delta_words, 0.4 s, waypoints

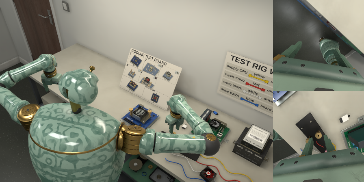R 198 1044 902, 0 100 0, 83 0 56, 36. L -495 918 1103, 0 100 0, 96 0 -27, 110. Base. Camera 1981, -1 64 77, 100 2 0

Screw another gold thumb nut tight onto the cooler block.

R left 1 down 33 L right 0 B500500500
